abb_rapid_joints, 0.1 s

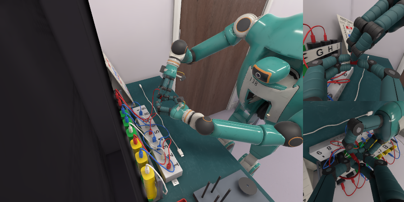R joints 33 45 -9 118 49 -82 -33, 521 -230 187, 61 30 -74, 14 87 47, 0, tips 0 -4 144, 12 12 147, -12 0 143. L joints 45 -5 -24 65 91 -38 16, 523 -227 164, 28 -96 -2, -96 -28 2, 12, tips 0 16 129, 12 -14 131, -12 -12 130. Torso joints 484. Base. Camera 808 253 633, -34 -68 -65, -88 47 -4
T_ROB_R: MoveAbsJ [32.7,45.4,-8.7,118.3,49.5,-82.4,-32.9], vmax, fine, tool0;
T_ROB_R: g_MoveTo 0.0;
T_ROB_R: Set_thumb [0.0,-4.2,144.5];
T_ROB_R: Set_index [11.5,11.8,147.0];
T_ROB_R: Set_middle [-11.5,-0.3,142.8];
T_ROB_L: MoveAbsJ [44.9,-4.7,-23.7,65.4,90.6,-38.1,15.6], vmax, fine, tool0;
T_ROB_L: g_MoveTo 12.1;
T_ROB_L: Set_thumb [0.0,16.3,129.4];
T_ROB_L: Set_index [11.5,-13.8,130.7];
T_ROB_L: Set_middle [-11.5,-11.9,130.2];
Set_torso [483.7];
Set_base [0.0,0.0,0.0];

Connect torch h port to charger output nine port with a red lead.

T_ROB_R: Set_thumb [0.0,23.3,125.8];
T_ROB_R: Set_index [11.5,-14.3,134.2];
T_ROB_R: Set_middle [-11.5,-14.7,134.5];
T_ROB_L: MoveAbsJ [44.5,-4.4,-23.8,66.2,90.5,-38.2,16.1], vmax, fine, tool0;
T_ROB_L: g_MoveTo 17.7;
T_ROB_L: Set_thumb [0.0,19.8,129.4];
T_ROB_L: Set_index [11.5,-17.3,130.7];
T_ROB_L: Set_middle [-11.5,-15.4,130.1];
Set_base [-0.2,-0.1,0.0];
